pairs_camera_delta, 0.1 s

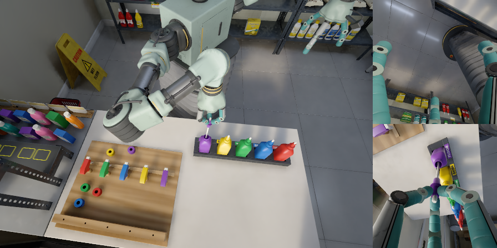R 86 -15 666, 7 59 81, 85 -46 26, 9, tips 0 -12 146, 11 7 146, -10 6 146. L 499 -324 700, 1 48 88, -69 64 -34, 142, tips 0 82 147, 71 -41 147, -71 -41 147. Base. Camera 879, -1 -48 -88

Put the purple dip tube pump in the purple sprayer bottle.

R: position x=+0 y=+26 z=+46 rotation rx=+0.0 ry=+0.0 rz=-0.1 grip=-9 thumb thumb_x=+0 thumb_y=+8 thumb_z=-4 index index_x=-10 index_y=-5 index_z=-6 middle middle_x=+10 middle_y=-5 middle_z=-6 | L: position x=+0 y=+0 z=+0 rotation rx=-0.1 ry=+0.0 rz=+0.0
